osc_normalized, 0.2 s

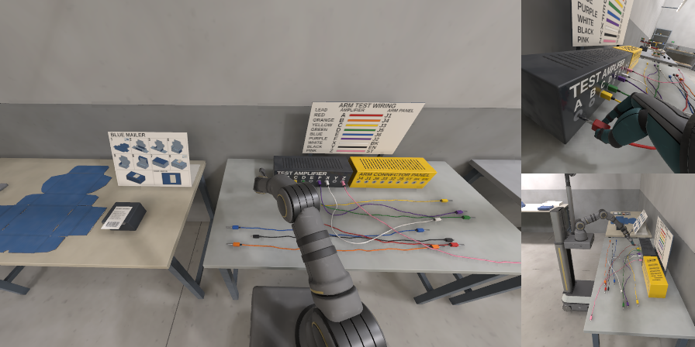R 644 75 55, 54 5 -84, 10 -100 0, 3, tips 14 29 104, 14 50 105, 6 38 52. Base. Camera 22 161 760, 71 2 -70, 3 -100 0

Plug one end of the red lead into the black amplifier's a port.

[0.026, -0.002, -0.001, -0.001, 0.005, 0.000, 1.00, 0.000, 0.000, 0.000, 0.000, 0.000, 0.000, 0.000, 0.000, 0.000, 0.000, 0.000, 0.000]
